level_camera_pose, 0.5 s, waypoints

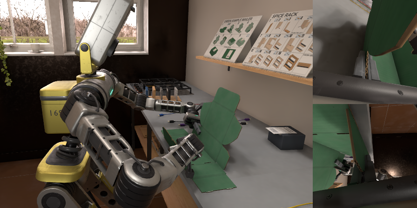R 98 449 847, -8 56 83, -95 22 -23, 3. L 220 459 1078, 14 29 -95, -92 -31 -23, 2. Base. Camera 511, 0 28 96, 100 -1 0
R525612462492556583405522477003 L555615520514529405408469477002 B500500500

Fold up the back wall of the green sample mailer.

R522613461500553585410536477013 L555615519514530406408470477000
